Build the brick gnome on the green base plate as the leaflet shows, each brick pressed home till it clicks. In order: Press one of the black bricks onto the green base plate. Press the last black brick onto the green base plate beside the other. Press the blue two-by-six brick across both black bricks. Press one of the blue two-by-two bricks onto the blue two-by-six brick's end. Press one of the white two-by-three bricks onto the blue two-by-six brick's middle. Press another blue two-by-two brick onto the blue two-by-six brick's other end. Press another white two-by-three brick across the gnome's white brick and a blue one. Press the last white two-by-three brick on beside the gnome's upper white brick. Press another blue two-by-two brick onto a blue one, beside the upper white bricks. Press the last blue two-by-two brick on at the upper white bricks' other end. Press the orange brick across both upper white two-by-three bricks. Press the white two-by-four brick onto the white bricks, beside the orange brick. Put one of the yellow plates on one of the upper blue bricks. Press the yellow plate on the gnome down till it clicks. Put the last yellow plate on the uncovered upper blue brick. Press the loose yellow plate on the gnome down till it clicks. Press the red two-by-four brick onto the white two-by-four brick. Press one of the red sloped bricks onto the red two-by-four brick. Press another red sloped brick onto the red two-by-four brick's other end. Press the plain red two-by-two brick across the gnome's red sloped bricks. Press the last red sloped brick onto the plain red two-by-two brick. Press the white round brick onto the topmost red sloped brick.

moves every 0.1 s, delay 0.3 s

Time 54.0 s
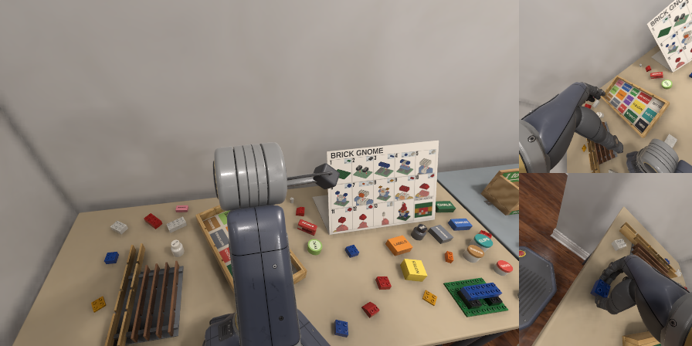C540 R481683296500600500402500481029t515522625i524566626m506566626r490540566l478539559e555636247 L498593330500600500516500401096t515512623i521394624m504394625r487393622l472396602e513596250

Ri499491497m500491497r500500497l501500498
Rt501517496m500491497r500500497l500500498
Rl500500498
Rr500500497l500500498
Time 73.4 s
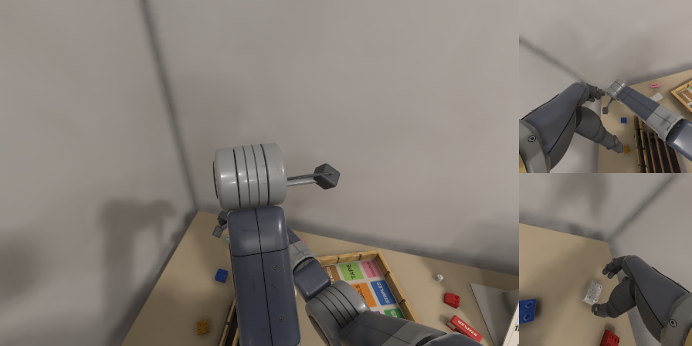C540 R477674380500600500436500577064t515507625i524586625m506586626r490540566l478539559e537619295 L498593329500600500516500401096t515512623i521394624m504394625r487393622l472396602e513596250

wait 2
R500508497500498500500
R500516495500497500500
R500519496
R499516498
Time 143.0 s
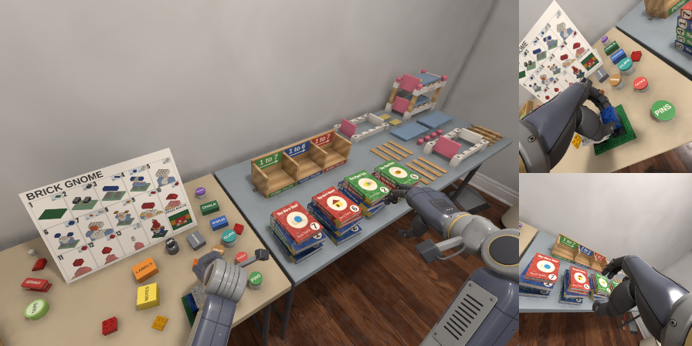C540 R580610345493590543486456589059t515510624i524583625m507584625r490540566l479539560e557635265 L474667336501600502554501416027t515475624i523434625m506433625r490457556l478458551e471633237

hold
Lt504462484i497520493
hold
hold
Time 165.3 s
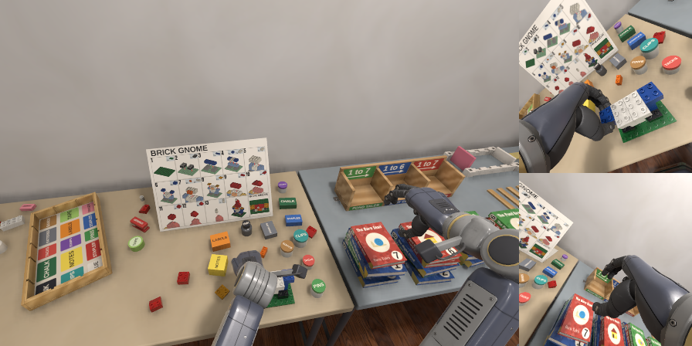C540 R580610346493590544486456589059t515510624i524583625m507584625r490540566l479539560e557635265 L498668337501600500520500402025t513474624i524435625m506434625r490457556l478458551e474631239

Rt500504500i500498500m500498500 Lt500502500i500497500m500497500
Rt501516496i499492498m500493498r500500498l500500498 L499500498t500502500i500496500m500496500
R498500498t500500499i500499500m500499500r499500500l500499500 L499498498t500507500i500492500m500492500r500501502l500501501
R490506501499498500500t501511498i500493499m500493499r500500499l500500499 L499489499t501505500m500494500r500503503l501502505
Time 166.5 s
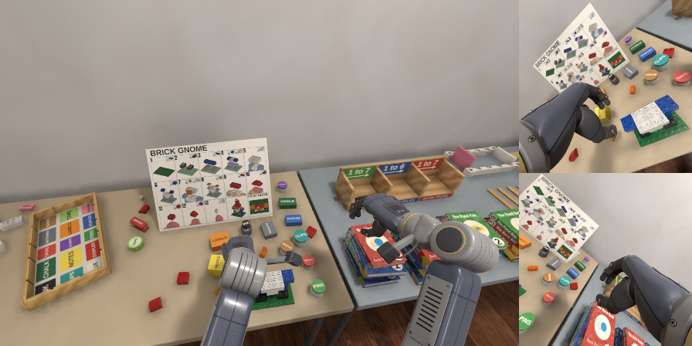C540 R562625351488594533467465588029t515525624i524569626m507570625r490540566l478539560e554635260 L492649338500600508519508402042t515482624i524425626m506425625r490460562l479461558e476631239

R462528512494484496500 L470461507512501502500r500500502
R462527512494484496500 L470462507512501502500
R462527512494483495500 L471463507511500502500
R461528512495483494500 L473466506509500502500e507496510
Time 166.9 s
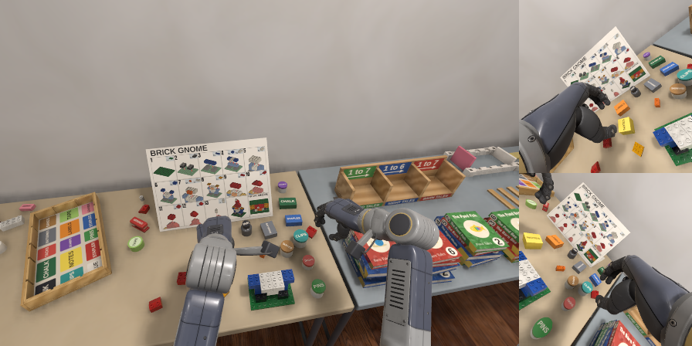C540 R544638356486597520444476579031t514524624i524570625m507570625r490540566l478539560e555635263 L479632342497597525517525405042t515482624i524425626m506425625r490460565l479461559e473632240

R460530512496484495500 L476470505508500501500e510495511
R459531512496484495500 L481476504506500501500e508496511
R459531512497485495500 L487483502
R461531512497487495500 L494491501
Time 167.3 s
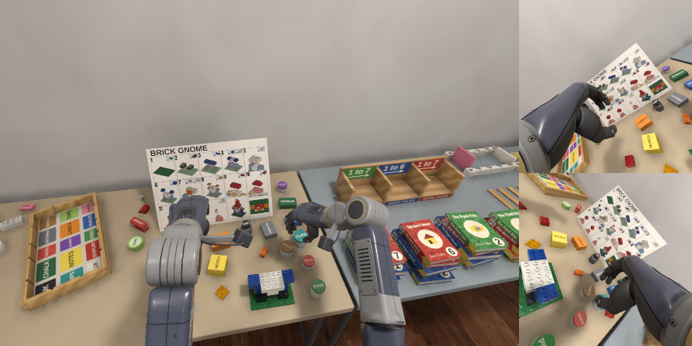C540 R528651361490599508424487564031t514524624i524570625m507570625r490540566l478539560e555633271 L467616346494592539515540409042t515482624i524425626m506425625r490460566l479461559e473631243

R465530510498489495500 L498497499501500500500
R474526507499492497500
R483522504500495498500
R492514502 L500500499
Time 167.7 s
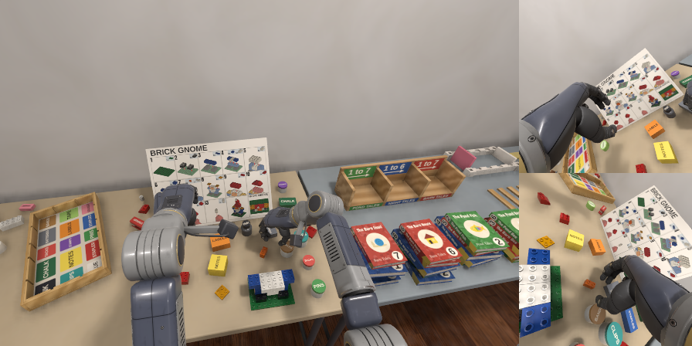C540 R511665367498600501411498546031t515524624i524570625m507570625r490540566l478539560e553629282 L462610347493590543515543411042t515482624i524425626m506425625r490460566l479461559e476629247

R498508500 L500500499
R500503499
hold
hold
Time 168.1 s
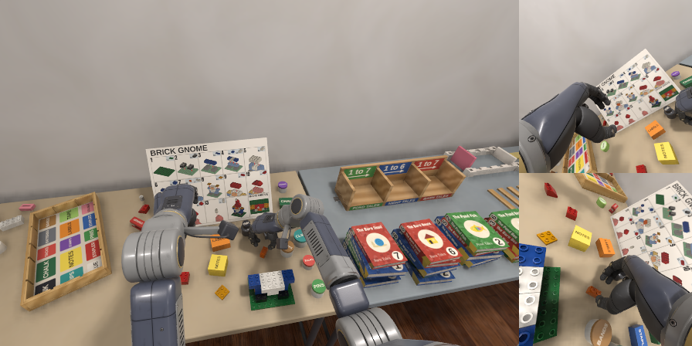C540 R504674368501600500408501540031t515524624i524570625m507570625r490540566l478539560e550626287 L462610347493590543515544411042t515482624i524425626m506425625r490460566l479461559e476630247

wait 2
R501509499500499500500
R501517499
R501519500500499501500
R500516500
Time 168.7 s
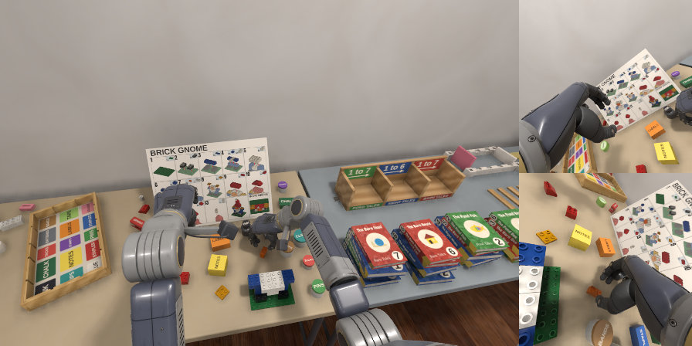C540 R504675368500600500408500540031t515524624i524570625m507570625r490540566l478539560e550627287 L462610347493590543515544411042t515482624i524425626m506425625r490460566l479461559e476630247

R500509499500500500500
hold
hold
hold
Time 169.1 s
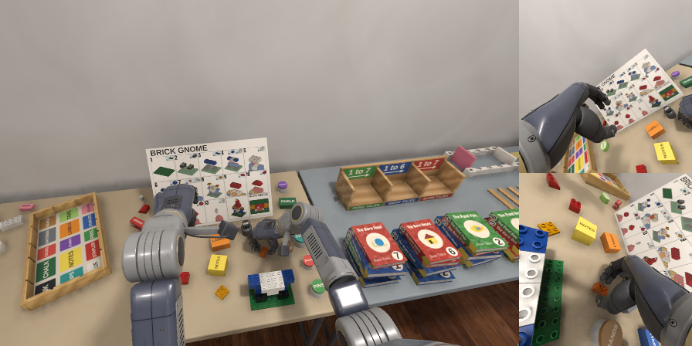C540 R505682368499600500408500539031t515524624i524570625m507570625r490540566l478539560e550626287 L462610347493590543515544411042t515482624i524425626m506425625r490460566l479461559e476630247

hold
hold
R499499500
hold
R499499499
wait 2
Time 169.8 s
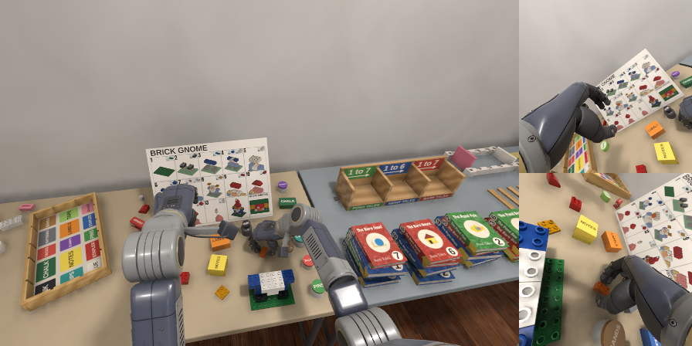C540 R505683368500600500408500539031t515524624i524570625m507570625r490540566l478539560e550626287 L462610347493590543515544411042t515482624i524425626m506425625r490460566l479461559e476630247

Rt500504500i500495500m500495500
hold
Rt500504500i500494500m500495500
Rt500504500i500494500m500495500
Ri500494500m500495500
Rt500503500i500494500m500495500
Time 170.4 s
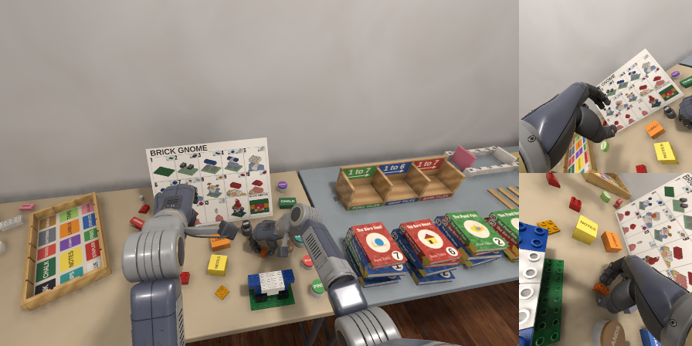C540 R505683368500600500408500539024t515527624i524566626m507566625r490540566l478539560e550626287 L462610347493590543515544411042t515482624i524425626m506425625r490460566l479461559e476630247

Rt500503500i500494500m500495500
Rt500499500i500494500m500495500
Rt501503499i500497499m500499499
Rt501511497i499496498m499497498r500500498l501500498
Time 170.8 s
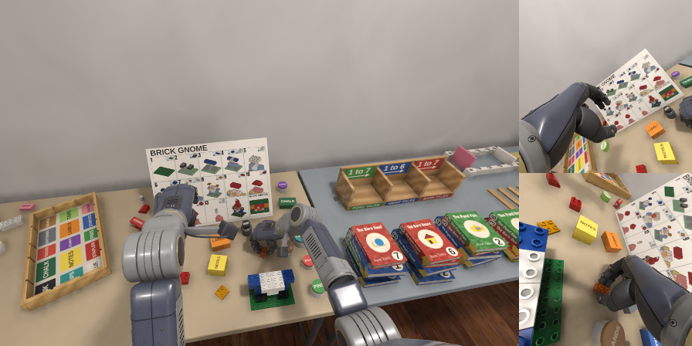C540 R505683368500600500408500539015t515530624i524559626m507560625r490540566l478539560e550626287 L462610347493590543515544411042t515482624i524425626m506425625r490460566l479461559e476630247

Rt502518495i498495497m499495497r500500497l501500497
Rt502518495i498493497m499493497r500500497
Ri498491497m500492497r500500497l501500497
Rr500500497
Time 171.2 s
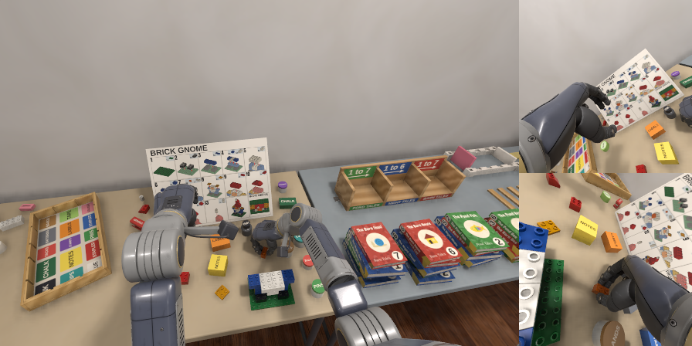C540 R505683368500600500408500539012t515530624i524557626m506558625r490540565l479539559e550626288 L462610347493590543515544411042t515482624i524425626m506425625r490460566l479461559e476630247

Ri498490496m500492496r500500497l500500498
Rr500500497l500500498
hold
Ri499491497m499493497r500501498l500501498
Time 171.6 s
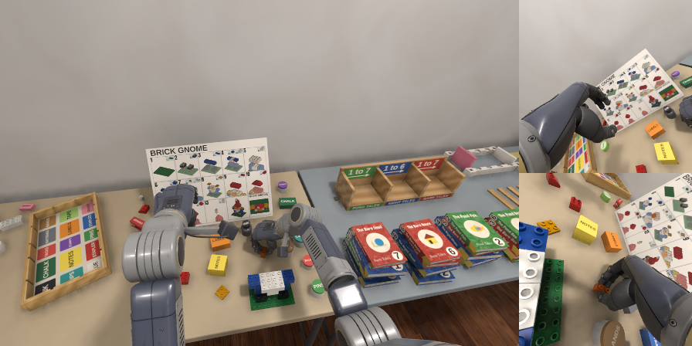C540 R505683368500600500408500539011t515532624i524557626m506558625r490540561l479539556e550626287 L462610347493590543515544411042t515482624i524425626m506425625r490460566l479461559e476630247

R500493499500501500500
R500482498500502500500
R501473496500506500500r499501498l500501499
R501467492500513500500
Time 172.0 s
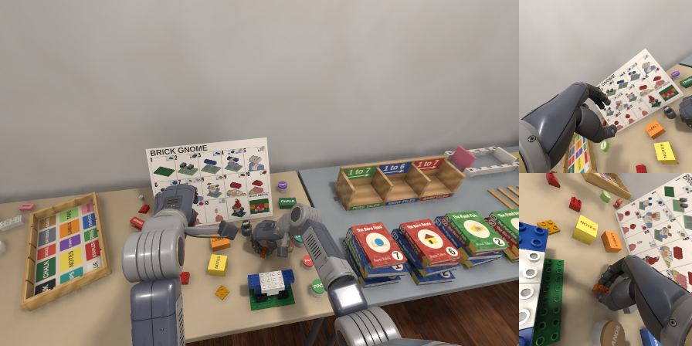C540 R505683368500600500408500539011t515532624i524557625m507558625r491540558l479540553e550626287 L462610347493590543515544411042t515482624i524425626m506425625r490460566l479461559e476630247

R501468488500517500500
R502472484500518500500r500502499l500501499
R502478482500519500500
R502482480500519500500
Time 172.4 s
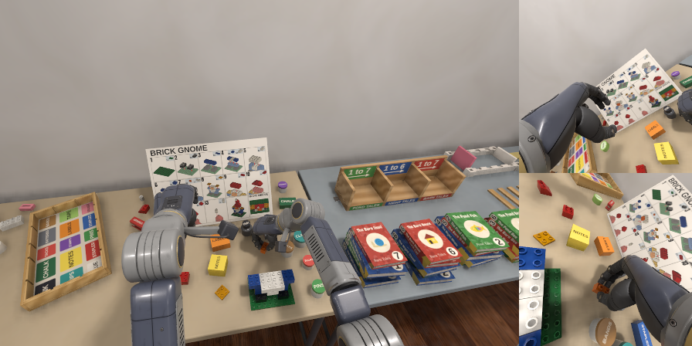C540 R505673367500600500413500548011t515532624i524557626m506558625r490541557l478541552e550628283 L462610347493590543515544411042t515482624i524425626m506425625r490460566l479461559e476630247

R503486477499518500500
R503488476499518500500
R503490476500519500500
R504492475500519500500
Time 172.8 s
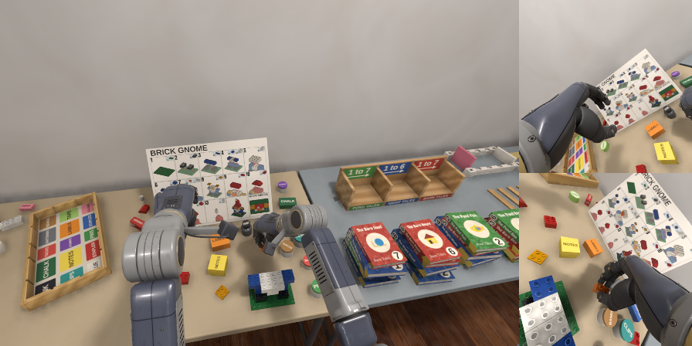C540 R506662360499600500430499571011t515532624i524557626m506558625r490543556l478542551e550633273 L462610347493590543515544411042t515482624i524425626m506425625r490460566l479461559e476630247

R504494473500518500500
R504494471500518500500
R504495471499518499500
R503497471499516499500
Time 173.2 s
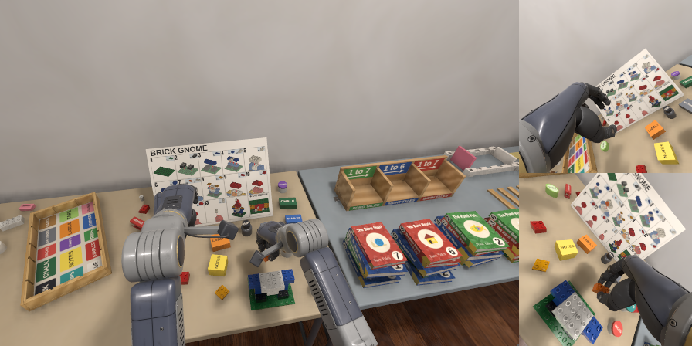C540 R508658350499600500452499588011t515532624i524557626m506558625r490543556l478542551e551635261 L462610347493590543515544411042t515482624i524425626m506425625r490460566l479461559e476630247

R503501475500512500500
R503507481500508500500
R502509489499504500500
R500507495
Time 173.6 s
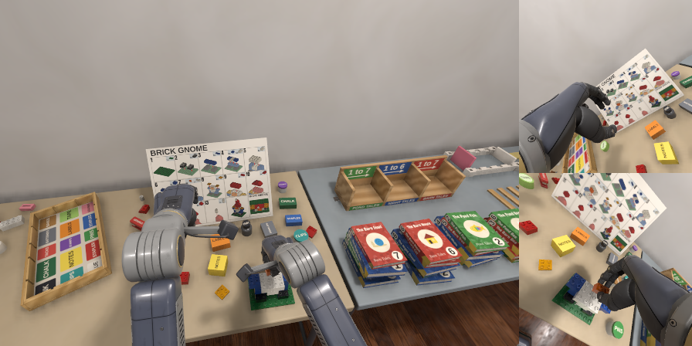C540 R510656337500600500477500597011t515532624i524557626m506558625r490543556l478542551e553636251 L462610347493590543515544411042t515482624i524425626m506425625r490460566l479461559e476630247

R500504499
R500502499500500500500
hold
hold
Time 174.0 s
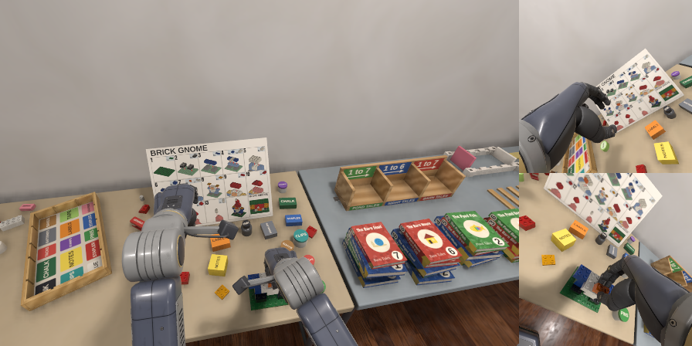C540 R511659332500600500484500599011t515532624i524557626m506558625r490543556l478542551e555636245 L462610347493590543515544411042t515482624i524425626m506425625r490460566l479461559e476630247

hold
hold
R499501500501502500500
R499502501501503501500
R500502500
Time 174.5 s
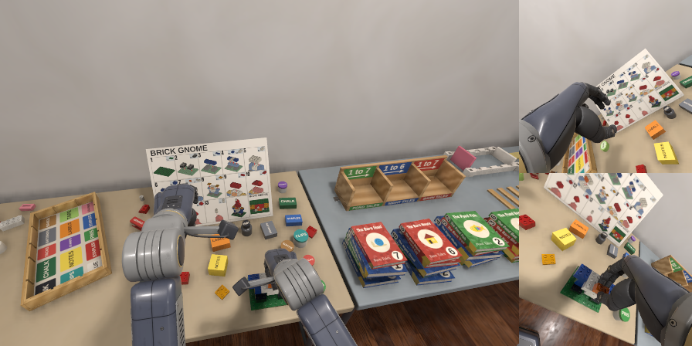C540 R511660332500600500484500599011t515532624i524557626m506558625r490543556l478542551e555636245 L462610347493590543515544411042t515482624i524425626m506425625r490460566l479461559e476630247

R501502499
R500503498
R500503499
R500502499
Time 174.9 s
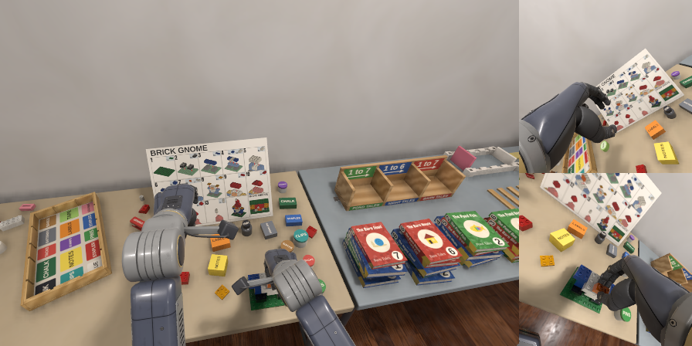C540 R511661333499600501487499599011t515532624i524557626m506558625r490543556l478542551e556636244 L462610347493590543515544411042t515482624i524425626m506425625r490460566l479461559e476630247

hold
hold
R500505498t503527489i496485494m499488494r500500501
R500508498499500499500t505537482i495480491m499483491
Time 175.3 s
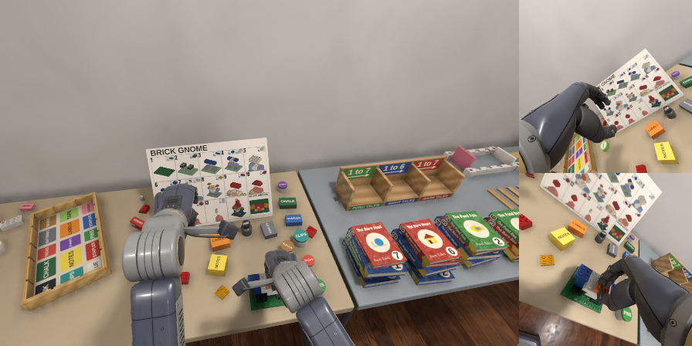C540 R511662333499600501487499599011t515532624i524557626m506558625r490543556l478542551e556636244 L462610347493590543515544411042t515482624i524425626m506425625r490460566l479461559e476630247

R501510497t505538481i496479490
R501511497498500499500t505538481i495479490m499482491
Rm497483491r500500499
Rm499482490
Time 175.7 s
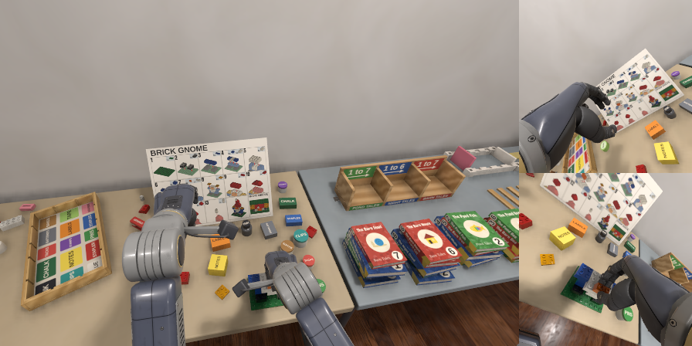C540 R511663333499600501487499599009t515532624i524556626m506557625r490543556l478542551e556636244 L462610348493590543515544411042t515482624i524425626m506425625r490460566l479461559e476630247

hold
hold
hold
hold
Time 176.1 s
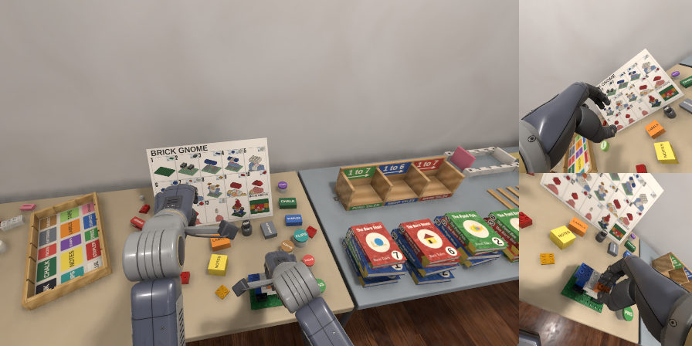C540 R511663333499600500487500599009t515533624i525556625m505557625r490543556l478542551e556636245 L462610348493590543515544411042t515482624i524425626m506425625r490460566l479461559e476630248

R499505498500500500500t502521493i497490496m498491496
R499501499t500501500i500500501m500499500
R498500499500499500500t500499500i500501500m500501500
Rt500498500i500503500m500502500
Rt500498499i500504499m500504499
R500499498t500494500i500511500m500509500r500499502l500499501
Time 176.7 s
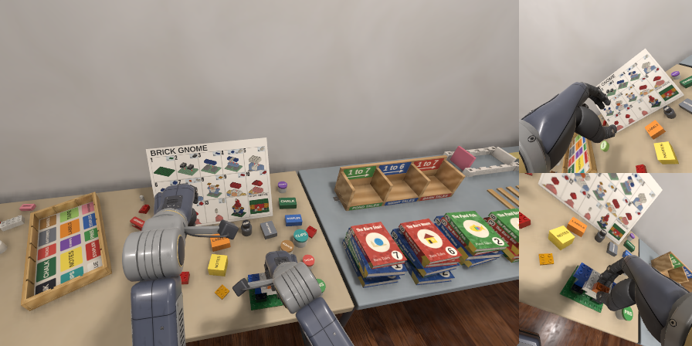C540 R511663333499600500488499599011t516531624i526557626m508558625r490543556l478542551e556636244 L462610348493590543515544411042t515482624i524425626m506425625r490460566l479461559e476630248

R500493499t500486500i501519499m500516500r500497503l501497503
R500487500t500480500i499524499m499522501r500498506l500499504
R500486500t499476500i498525500m499525501r500499504l500499503
R500487499i498518500m499519500l500501504
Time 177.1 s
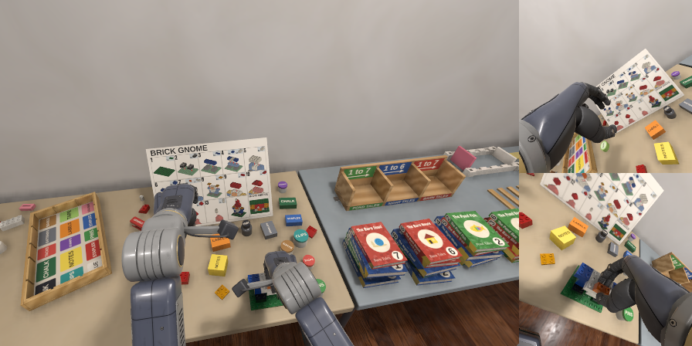C540 R511663332499600500487499599020t516527624i526562625m508563624r490543556l478542551e556636244 L462610347493590543515544411042t515482624i524425626m506425625r490460566l479461559e476630247

Ri499509500m499511500r500500502l501499504
R499497499l501499504
Rr500500502
Rr500500502
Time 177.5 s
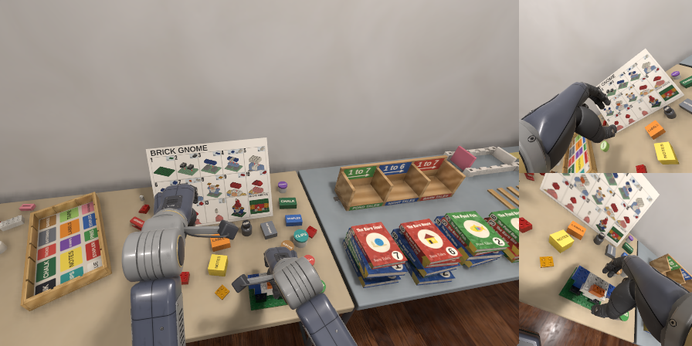C540 R511658332499600500487499599074t515502625i524592625m507591626r490541561l478540556e555636246 L462610347493590543515544411042t515482624i524425626m506425625r490460566l479461559e476630247

Rr500500502
Rr500500502 B502504501
B506512504
B510522507
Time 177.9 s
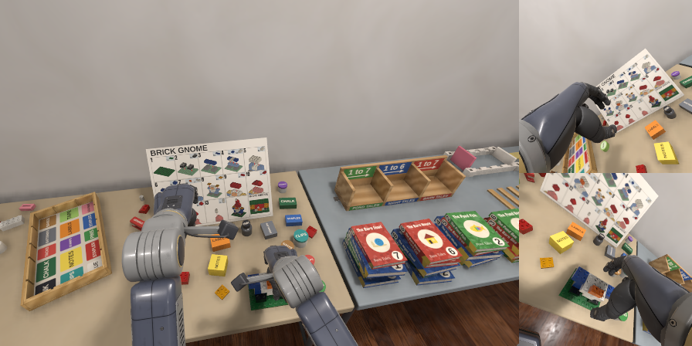C540 R511657332499600500487499599081t515499624i524594625m507595626r490540564l479539559e555636246 L462610347493590543515544411042t515482624i524425626m506425625r490460566l479461559e476630247

R496500500 B514531510
B518539513
B521545515
B524550517
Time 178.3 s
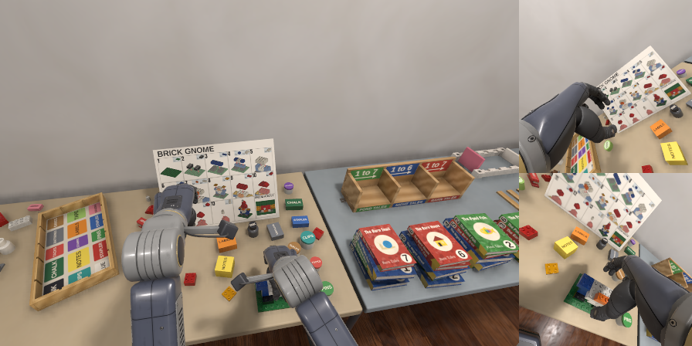C540 R509657333498600500487499599081t515499624i524594625m507595626r490540566l479539559e555636246 L461610348493590543515544411042t515482624i524425626m506425625r490460566l479461559e476630247

B526555518
B527558519
B528561520
B528562521
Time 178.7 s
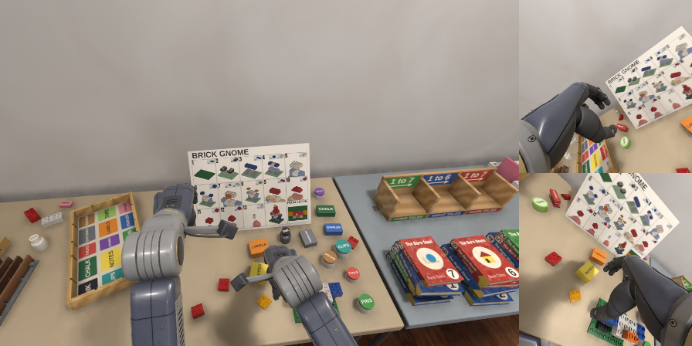C540 R510657333499600500487499599081t515499624i524594625m507595626r490540566l479539559e558636245 L462610348493590543515544411042t515482624i524425626m506425625r490460566l479461559e479630246

B528561520
B527559520
B526556519
B524552517
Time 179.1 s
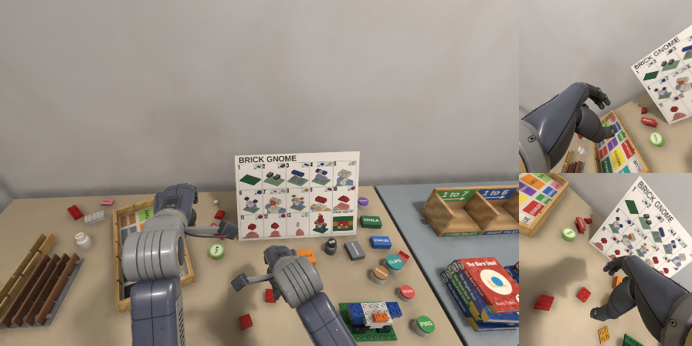C540 R511657332499600500487499599081t515499624i524595625m507595626r490540566l479539559e559636244 L462610347493590543515544411042t515482624i524425626m506425625r490460566l479461559e480630246

B521546515
B518539513
B515532511
B512524508
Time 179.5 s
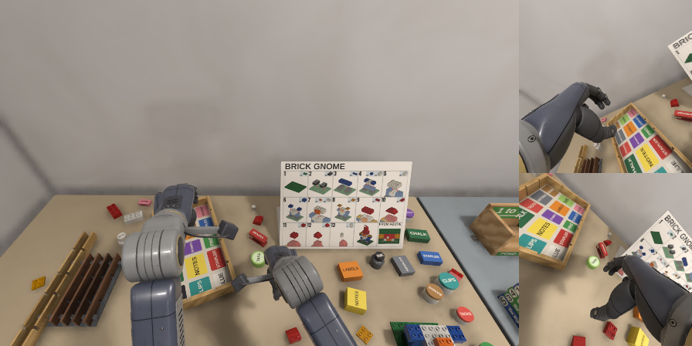C540 R511657332499600500487500599081t515499624i524595625m507595626r490540566l479539559e559636244 L462610347493590543515544411042t515482624i524425626m506425625r490460566l479461559e480630246

B507515505
B503506502
B503504502
B508510504
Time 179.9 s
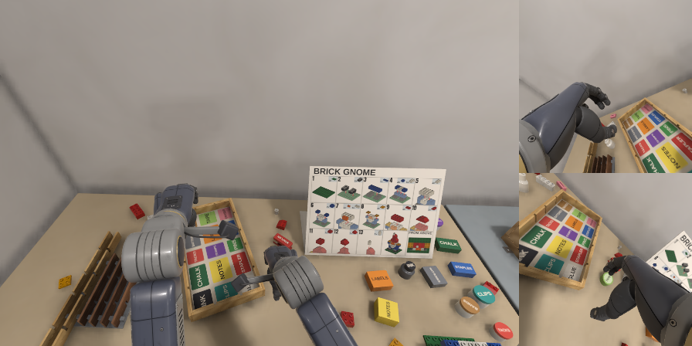C540 R511657332499600500487499599081t515499624i524595625m507595626r490540566l479539559e557636245 L463610347494590543515544411042t515482624i524425626m506425625r490460566l479461559e478630247

B514519506
B520527509
B526534512
B530540515
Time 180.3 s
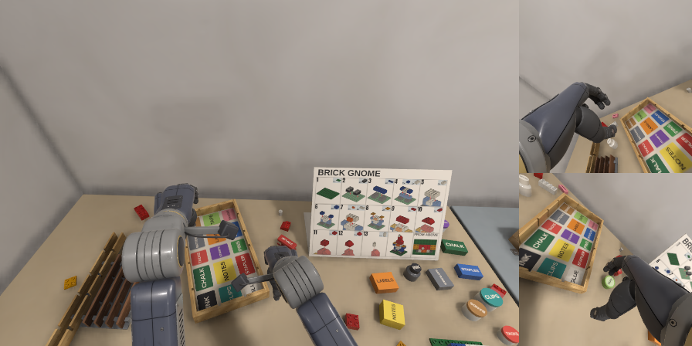C540 R509657333498600501487499599081t515499624i524594625m507595626r490540566l479539559e554636246 L461609348493590544514544411042t515482624i524425626m506425625r490460566l479461559e475630248

B534545516
B536548517
B538551518
B540554520
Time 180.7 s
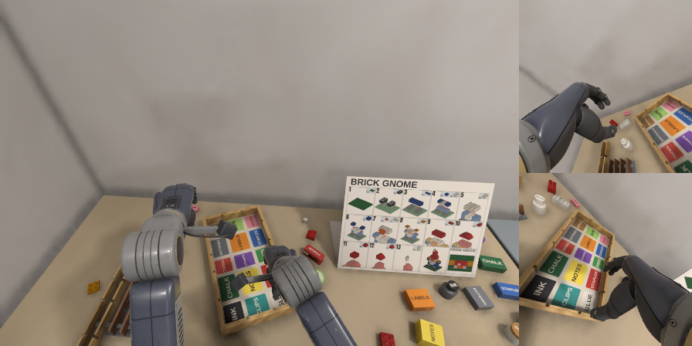C540 R510657333499600500487499599081t515499624i524595625m507595626r490540566l479539559e558636244 L462610348493590543515544411042t515482624i524425626m506425625r490460566l479461559e479630246

B541555520
B540554520
B538552519
B536549518
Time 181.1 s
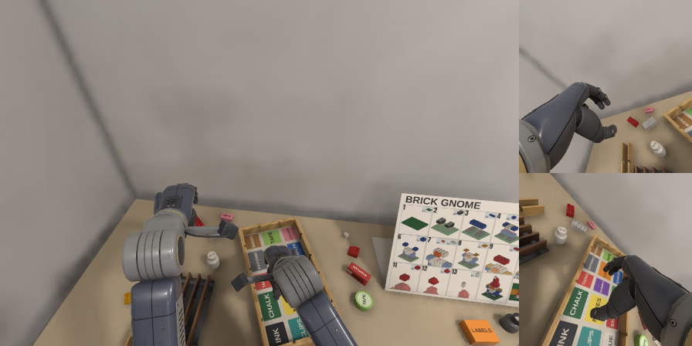C540 R510657333499600500487499599081t515499624i524595625m507595626r490540566l479539559e558636244 L462610348493590543515544411042t515482624i524425626m506425625r490460566l479461559e479630246

B534545516
B530540514
B525533512
B520526510
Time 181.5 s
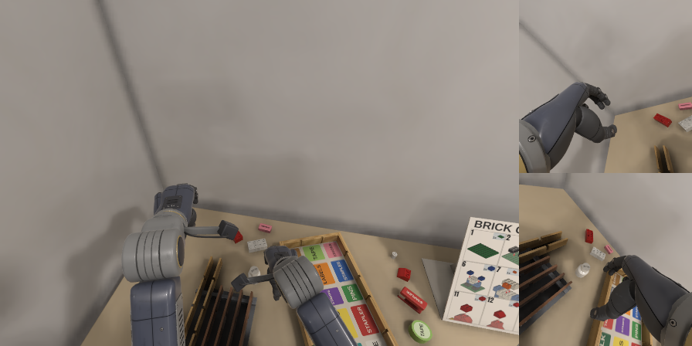C540 R511657332499600500487500599081t515499624i524595625m507595626r490540566l479539559e559636244 L462610347493590543515544411042t515482624i524425626m506425625r490460566l479461559e479630245

B515519507
B509511504
hold
hold
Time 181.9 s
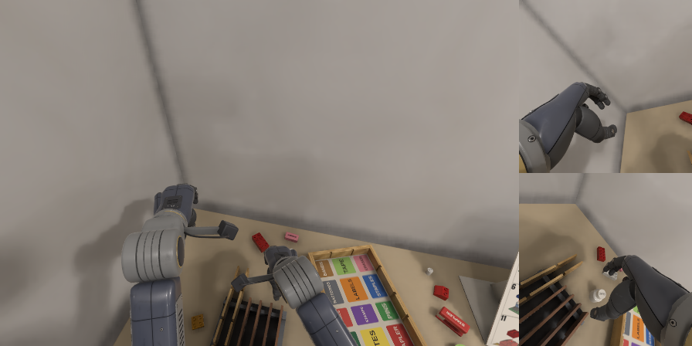C540 R511657332499600500487500599081t515499624i524595625m507595626r490540566l479539559e558636244 L462610347494590543515544411042t515482624i524425626m506425625r490460566l479461559e478630246

R506501502500496501500 B500500500
R507502507500491501500
R507504512500487500500
R505505514500483499500
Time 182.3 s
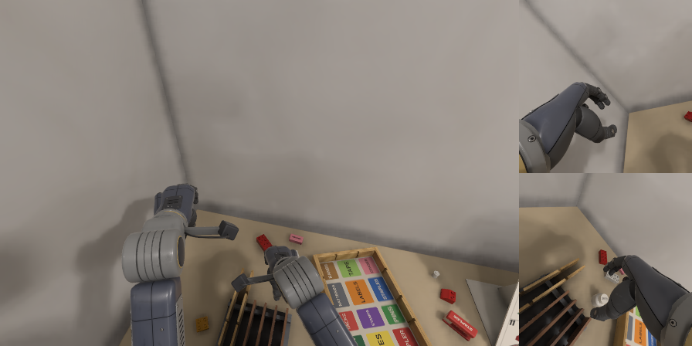C540 R511657332499600500486499599081t515499624i524594625m507595626r490540566l479539559e555636246 L462610347493590543515544411042t515482624i524425626m506425625r490460566l479461559e476630247

R506505513500482500500
R507504512501482500500
R507504511501482500500
R506503511500481500500
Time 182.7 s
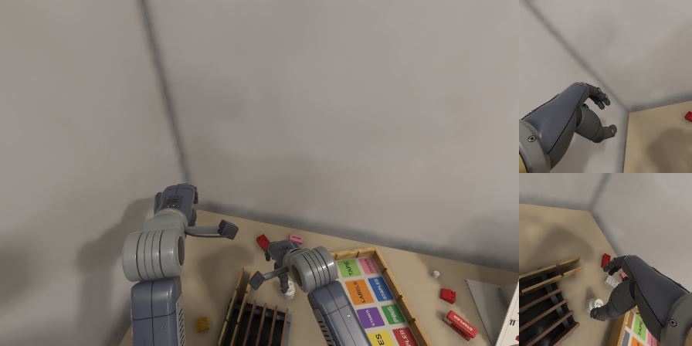C540 R514659338499600500465500594081t515499624i524595625m507595626r490540566l479539559e554636247 L462610347493590543515544411042t515482624i524425626m506425625r490460566l479461559e476630247

R505504511500481500500
R505504511501481500500
R505504510500482500500
R505503509500482500500
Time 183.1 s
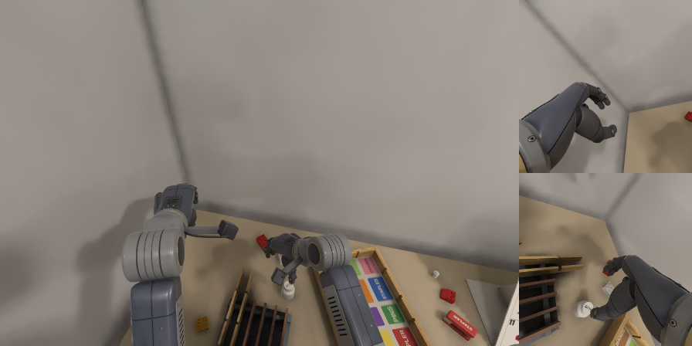C540 R516661343499600499441500581081t515499624i524595625m507595626r490540566l479539559e552636253 L462610347493590543515544411042t515482624i524425626m506425625r490460566l479461559e476630247

R505503509501482500500
R505504510501482499500
R505504510500481499500
R505504510500481500500
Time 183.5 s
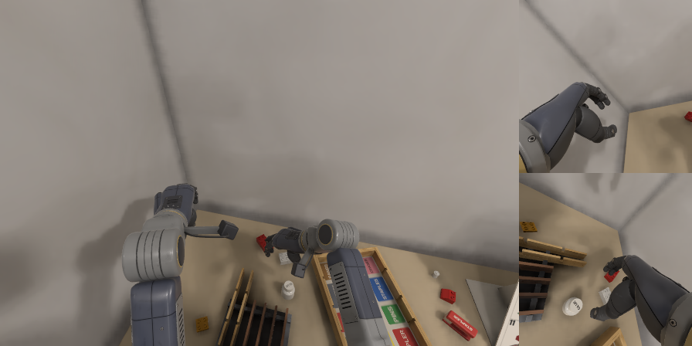C540 R519663348499600499421499561081t515499624i524595625m507595626r490540566l479539559e552635261 L462610347493590543515544411042t515482624i524425626m506425625r490460566l479461559e476630247

R505504510500482500500
R505504510500482500500
R505504510501482500500
R505505510501482500500
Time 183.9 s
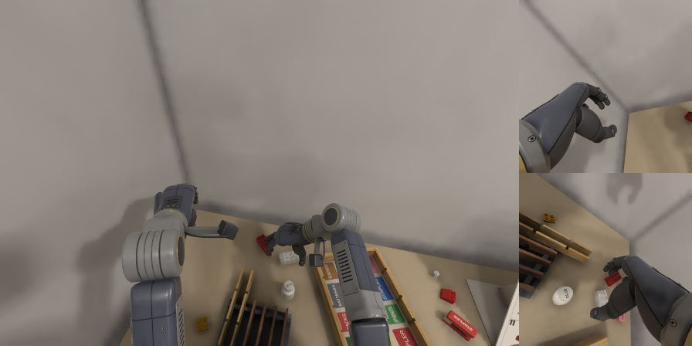C540 R521665353499600499407500537081t515499624i524595625m507595626r490540566l479539559e553633272 L462610347493590543515544411042t515482624i524425626m506425625r490460566l479461559e476630247

R505505511500481500500
R506506512500482499500
R506507512501483499500
R505508511501484500500
